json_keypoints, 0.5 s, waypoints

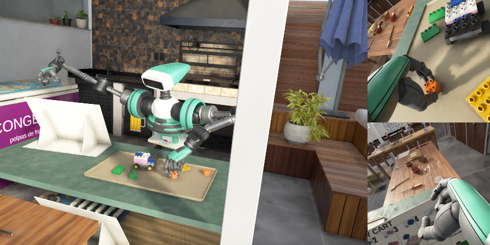R 580 -421 339, 20 80 -57, 97 -25 -1, 22, tips 16 21 106, 17 73 107, 6 44 74, -10 40 66, -22 39 59. L 523 369 25, 1 -1 -100, -79 61 -1, 23, tips 16 -28 124, 23 -66 125, 7 -66 125, -10 -40 61, -21 -39 55. Base. Camera 1514 989 568, -83 -49 -25, -52 85 7
{"right": {"points": [556.4, -516.8, 407.4, 559.7, -415.8, 339.2, 600.7, -426.3, 338.8], "thumb": [16.4, 21.1, 106.3], "index": [16.7, 73.2, 107.2], "middle": [6.4, 43.5, 74.2], "ring": [-9.9, 40.4, 65.9], "little": [-21.7, 39.1, 59.5]}, "left": {"points": [522.4, 370.2, 145.1, 506.1, 382.1, 24.9, 540.3, 355.9, 25.4], "thumb": [15.6, -27.9, 124.1], "index": [23.4, -66.0, 125.3], "middle": [7.4, -66.1, 124.9], "ring": [-9.7, -40.0, 61.0], "little": [-20.6, -39.4, 55.2]}, "base": [0.0, 0.0, 0.000]}

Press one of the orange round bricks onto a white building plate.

{"right": {"points": [556.5, -516.8, 407.4, 559.5, -415.8, 339.2, 601.0, -426.4, 338.7], "thumb": [16.4, 20.9, 106.3], "middle": [6.4, 43.5, 74.3], "ring": [-9.9, 40.4, 66.0], "little": [-21.5, 39.1, 58.9]}, "left": {"points": [522.7, 370.2, 169.4, 512.4, 377.5, 49.2, 534.5, 360.5, 49.5], "thumb": [20.6, -71.7, 101.3], "index": [20.4, -42.0, 115.5], "middle": [5.4, -44.0, 114.4], "ring": [-9.7, -40.5, 57.4], "little": [-20.9, -39.9, 52.9]}, "base": [0.0, -0.1, 0.000]}
